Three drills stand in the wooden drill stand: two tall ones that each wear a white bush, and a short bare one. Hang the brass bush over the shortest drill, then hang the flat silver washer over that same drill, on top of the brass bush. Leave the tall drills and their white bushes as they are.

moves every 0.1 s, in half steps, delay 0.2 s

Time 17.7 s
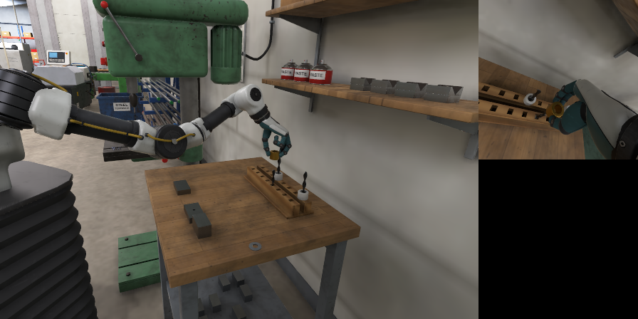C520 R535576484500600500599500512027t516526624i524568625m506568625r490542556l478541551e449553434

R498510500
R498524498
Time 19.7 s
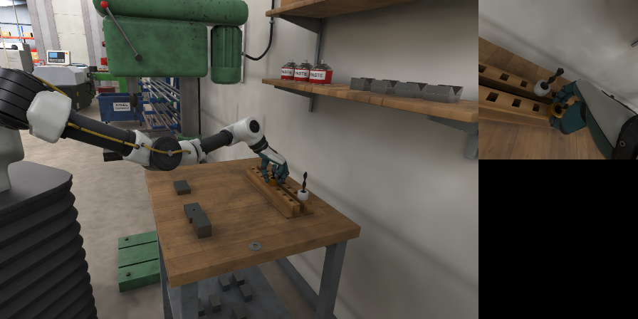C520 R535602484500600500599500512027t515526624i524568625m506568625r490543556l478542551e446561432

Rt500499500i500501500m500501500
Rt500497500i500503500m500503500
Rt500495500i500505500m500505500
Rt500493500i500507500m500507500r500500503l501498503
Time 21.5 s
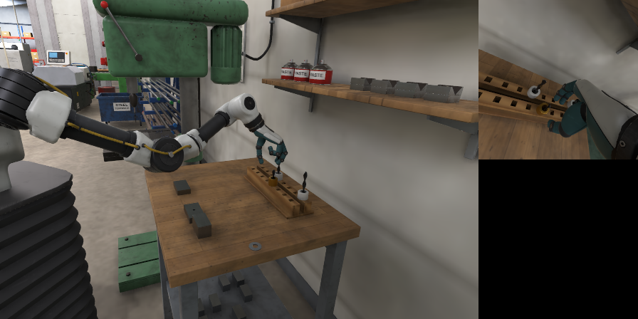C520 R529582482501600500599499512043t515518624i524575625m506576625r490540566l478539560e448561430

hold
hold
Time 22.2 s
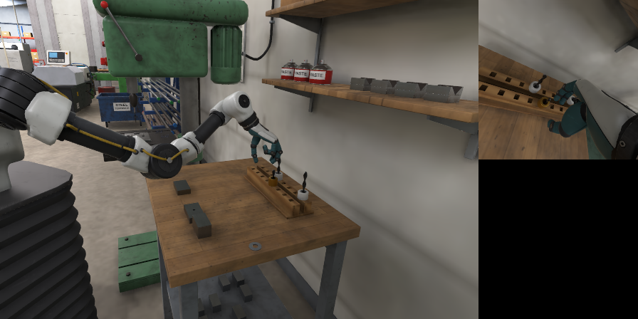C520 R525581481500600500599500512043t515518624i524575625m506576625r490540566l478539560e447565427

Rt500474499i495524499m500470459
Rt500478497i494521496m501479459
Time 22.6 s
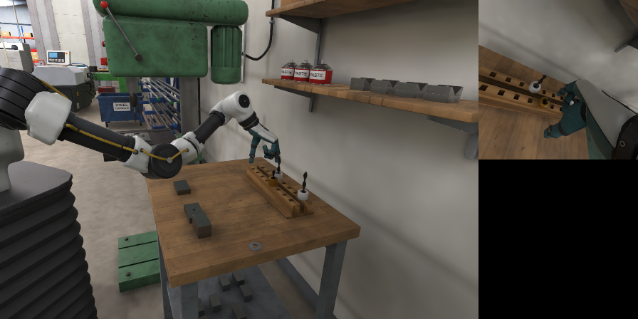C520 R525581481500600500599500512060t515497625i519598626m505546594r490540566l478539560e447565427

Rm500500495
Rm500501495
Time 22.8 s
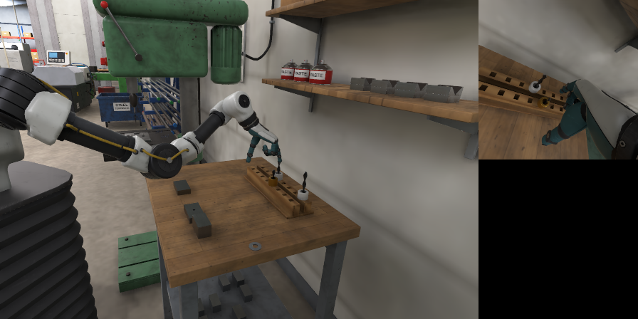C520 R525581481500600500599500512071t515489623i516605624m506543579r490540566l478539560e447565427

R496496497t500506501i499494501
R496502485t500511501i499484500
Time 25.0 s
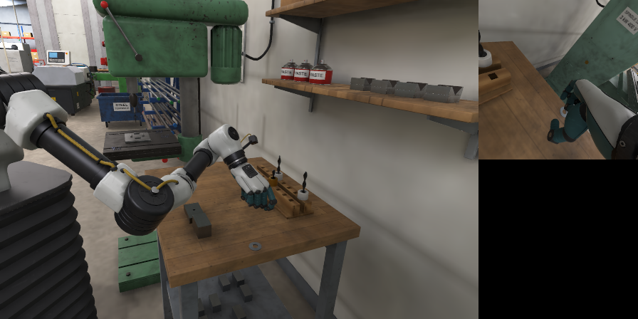C520 R517600427509599506570498428029t516517607i516577608m506544574r490540566l478539560e454569375

R490528444502538498500
R490540444504534499500
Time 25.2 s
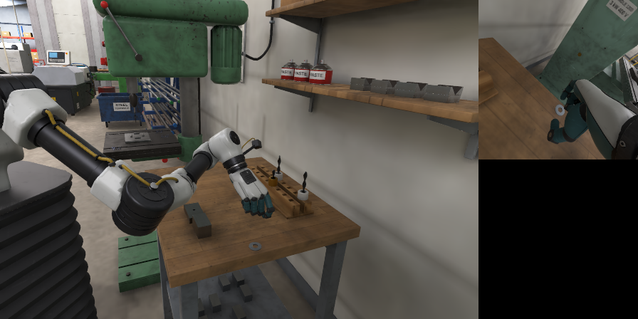C520 R517603421510599506559499420029t516517607i516577608m506544574r490540566l478539560e455565370

R492552448502528498500
R493556463502518500500
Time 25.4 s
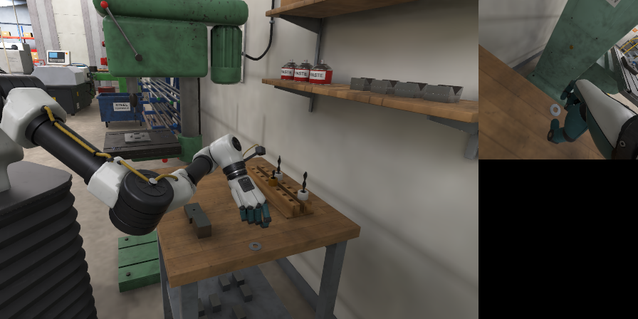C520 R516606415512599506548499412029t516517607i516577608m506544574r490540566l478539560e456562366

R494550483
R496528497
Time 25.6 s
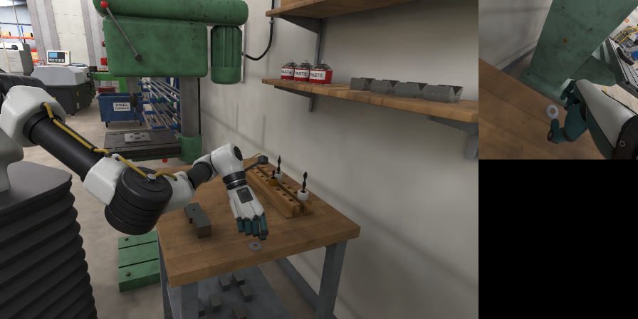C520 R515612410513599505540500408029t516517607i516577608m506544574r490540566l478539560e456559362

R496510501
hold
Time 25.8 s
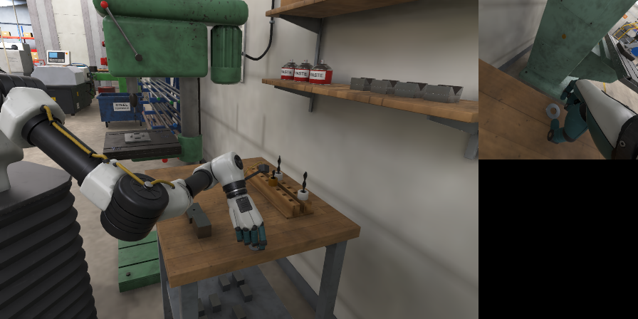C520 R515617409512599506539501408029t516517607i516577608m506544574r490540566l478539560e454562362

hold
R500504500t500501500i500499500
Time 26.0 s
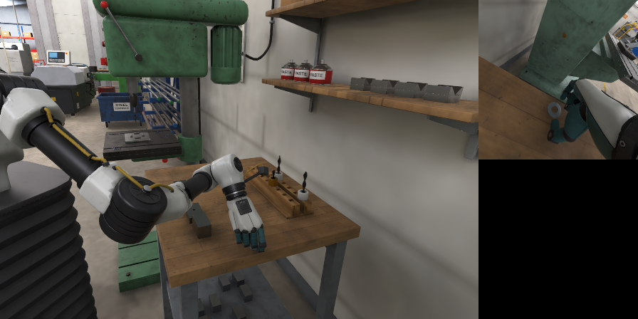C520 R515618409513599506539501408029t516517607i516577608m506544574r490540566l478539560e453564362

R504512501t500503499i500497499m500500499r500500499l501500499
R502514502t500502500i500498500m500499500r500501500l501500500
R500512502t500502500i500498500
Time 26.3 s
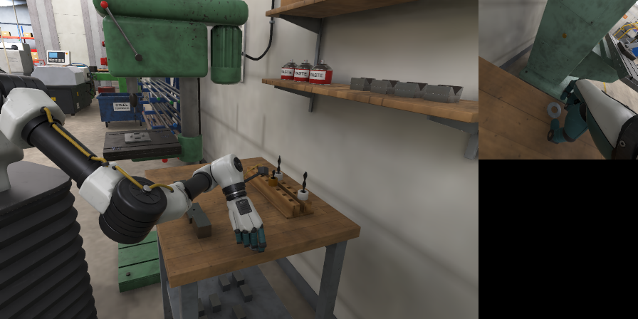C520 R515618409513599506539500408029t516517607i516577608m506544574r490540566l478539560e453565363

Rt501500500m500500501r500500501
Rt500499500
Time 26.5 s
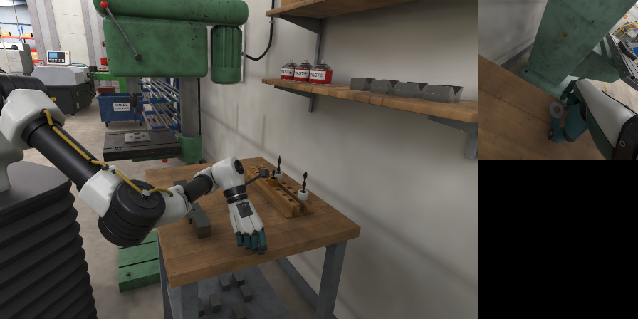C520 R515620409512599506539500408026t516519606i516575607m506544573r490540566l479539559e452567364

Rt501504500i501495500
hold
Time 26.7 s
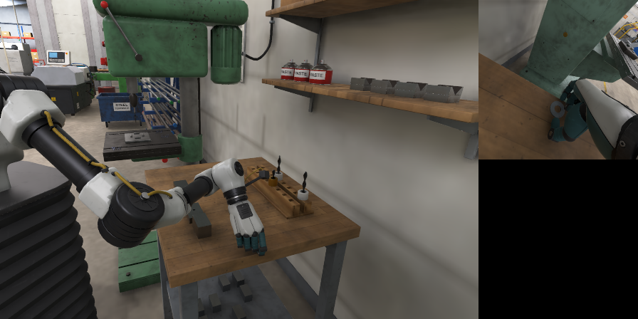C520 R515621409512599506539501408025t516519606i516575607m506543574r490541566l479539560e451568364

Ri500495500
Ri500495500
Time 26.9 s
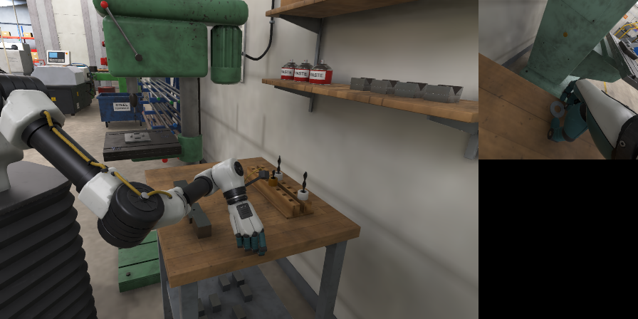C520 R515621409513599506539501408024t516519606i516574607m506544574r490540566l479539560e451568364

hold
Rt500499500i500499500r500500499
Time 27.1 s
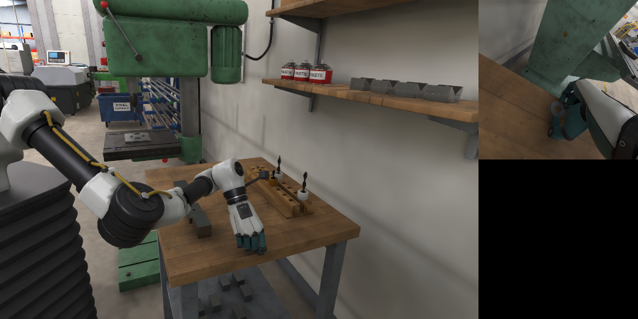C520 R515621409513599506539501408019t517523606i517570607m506544574r490540566l479539560e451568364

Rt500502499i501498499m500500497r500500497l500500498
Rt500503499l500500497
R498498502t500505499i501496499m500500497r500500497
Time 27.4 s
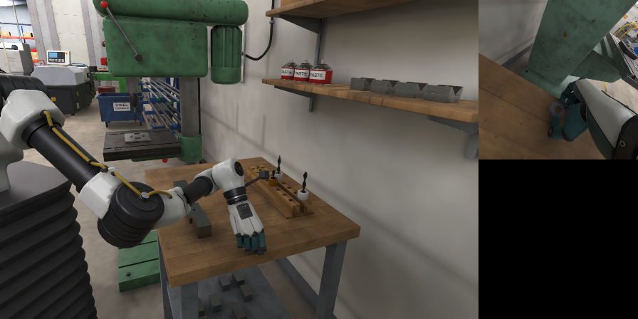C520 R515621409513599506539501408019t517522606i517568608m506544574r490540566l479539560e451568364

Rt500504499i500496499m500500497r500500497l501500497
Rm500500497r500500497
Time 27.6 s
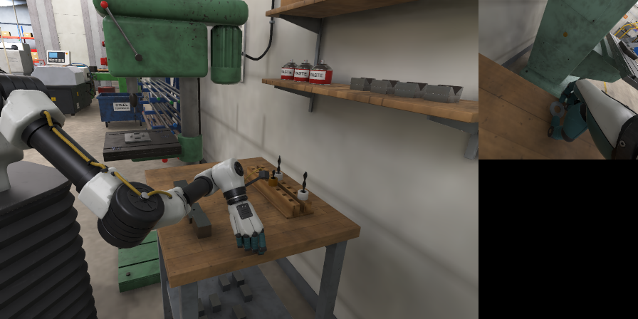C520 R515621409513599506539501408019t517523606i518569607m506544572r490540564l479539558e451568364

Rm500500497r500500497l501501498
Rm500500497r500500497l500501498
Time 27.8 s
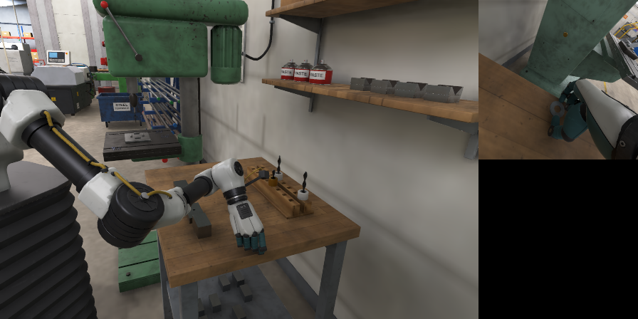C520 R515621409513599506539500408018t517523606i517569607m506544571r490540563l479539556e451568364

hold
R498494500m500500497r500501498l500501498
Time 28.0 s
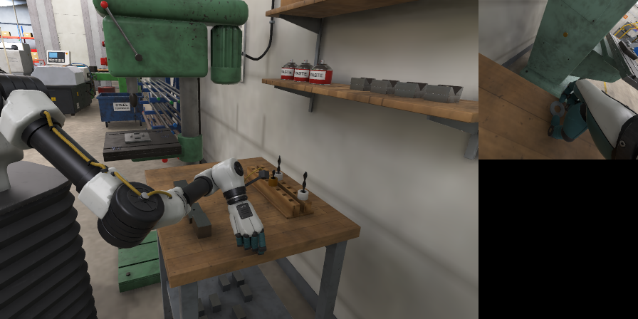C520 R515621409513599506539500408018t517523606i517569607m506544569r490540561l479539555e451568364

R498484500
R499472504
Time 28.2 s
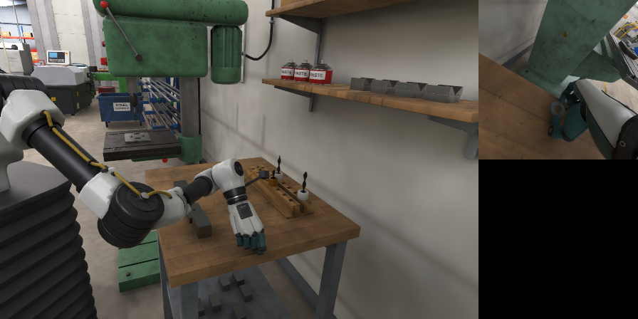C520 R515621409513599506539500408018t517523606i517569607m506544567r490540559l479540554e451568364

R500462512500498500500m500501499r500501499
R506452529498492500500
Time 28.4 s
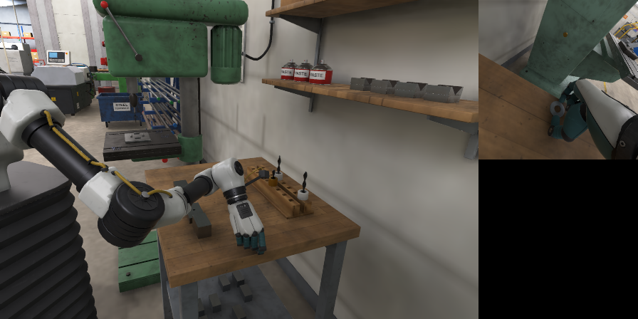C520 R515620409513599506539500408018t517524607i517569608m506544565r490541558l479541553e452567364

R510444552500484500500
R515440575500478500500
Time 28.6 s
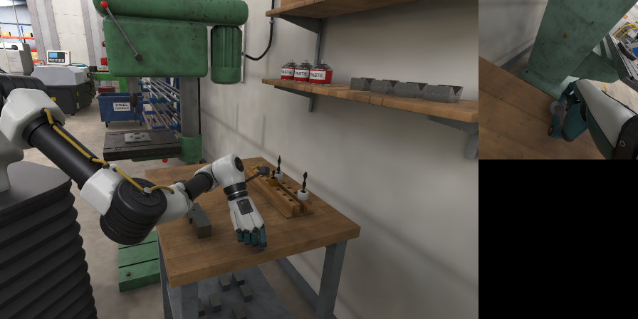C520 R516617410513599506539500408018t517524607i517569608m506544565r490541558l479541552e453565364

R521440590500470500500
R522442598500466500500
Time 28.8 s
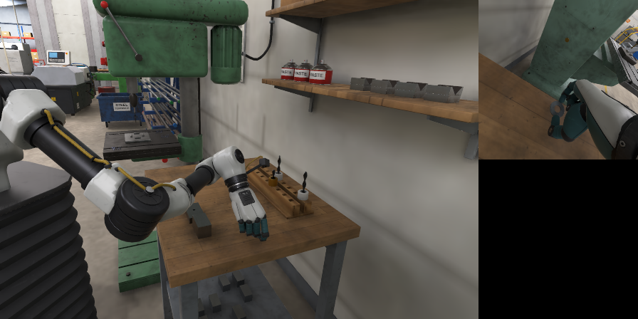C520 R517612414512599506544500410018t517524607i517569608m506545564r490541558l479541552e453567368

R522442598500464498500
R522442598500462498500
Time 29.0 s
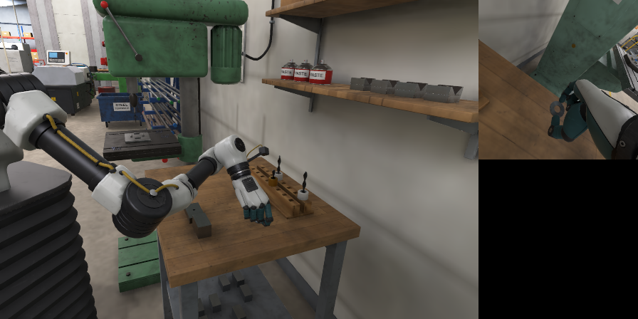C520 R519606423511599508553501415018t517524607i517569608m506545564r490541558l479541552e452571377

R522444596500460498500
R522444596500460498500
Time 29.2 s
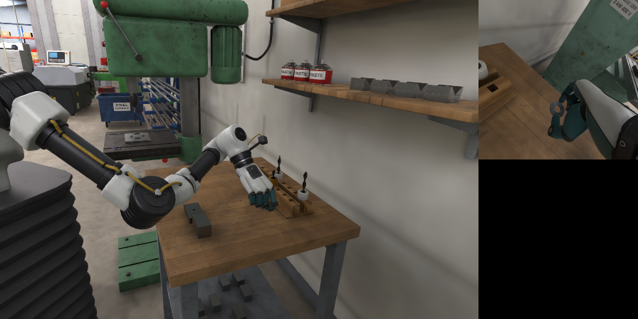C520 R522600433510599509563501422018t517524607i517569608m506545564r490541558l479541552e451574388

R522446596500460498500
R521450600500462498500
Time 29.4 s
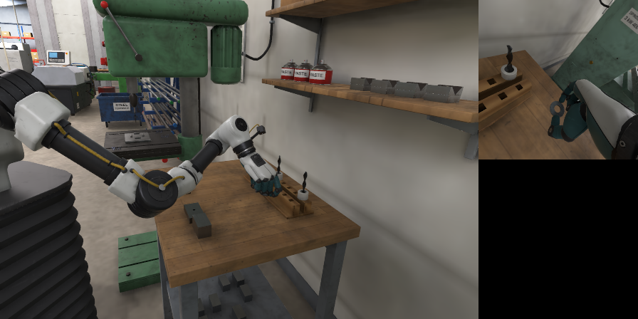C520 R524594443509599510573501432018t517524607i517569608m506545564r490541558l479541552e451574399

R523458605500464498500
R523470603502468498500
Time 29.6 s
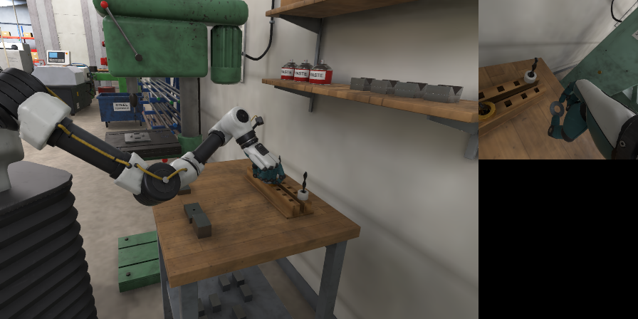C520 R527589453507599511582500443018t517524607i517569608m506545564r490541558l479541552e450572409

R523480601502470498500
R517488586502476498500
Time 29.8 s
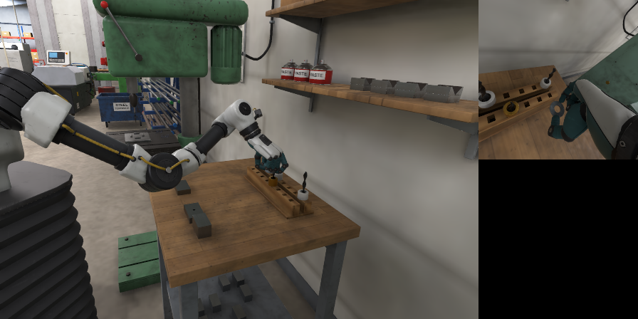C520 R530585464506599512589500454018t517524607i517569608m506545564r490541558l479541552e449568419

R511494562502484498500
R507498535
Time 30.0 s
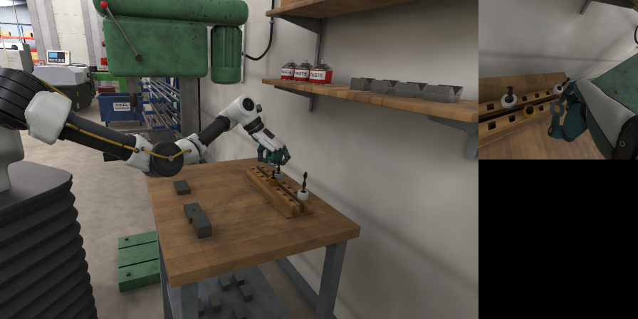C520 R533583475504599512593500464018t517524607i517569608m506545564r490541558l479541552e448562429

R502500512500498498500
hold
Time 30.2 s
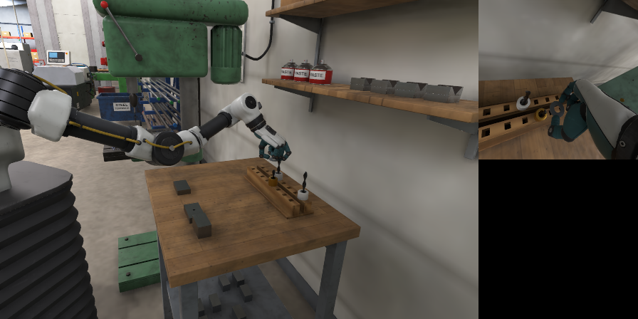C520 R534582482504599513595500470018t517524607i517569608m506545564r490541558l479541552e447557434

R496496497
hold
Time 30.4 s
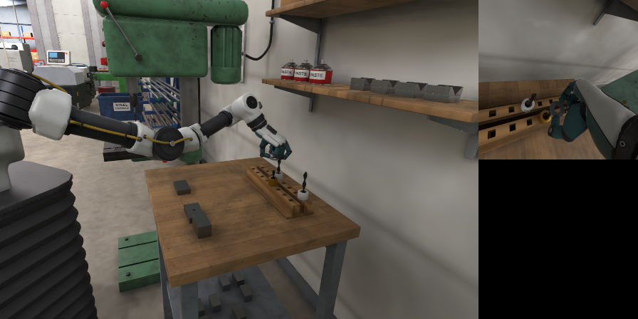C520 R535583484504599513596500471018t517524607i517569608m506545564r490541558l479541552e447555436

hold
hold
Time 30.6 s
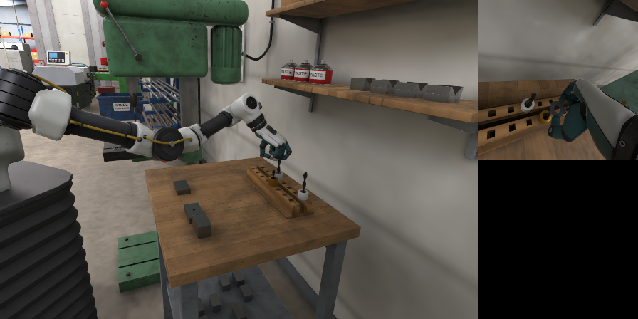C520 R535583484504599513596500471018t517524607i517569608m506545564r490541558l479541552e447555436

hold
R497496495
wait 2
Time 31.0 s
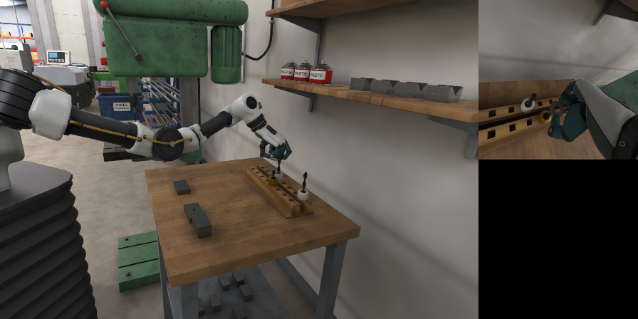C520 R535583484504599513596500471018t517524607i517569608m506545564r490541558l479541552e447555436

hold
R496508497
